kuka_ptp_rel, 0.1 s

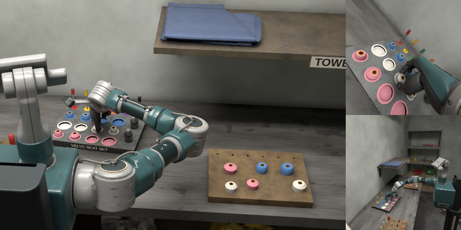R joints 78 33 -80 97 51 -68 51, 616 -14 41, 3 1 -100, 96 29 3, 24, tips 15 28 124, 23 67 125, 6 66 125, -10 43 56, -22 42 51. Torso joints 593. Base. Camera -797 -336 1058, 83 3 -56, 5 -100 2

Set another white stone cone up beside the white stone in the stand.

GRIP(8.6)
SET_thumb({thumb_x -0.5, thumb_y -8.5, thumb_z 2.1})
SET_index({index_x 0.5, index_y 3.6, index_z 1.1})
SET_middle({middle_x 0.0, middle_y 3.4, middle_z 1.4})
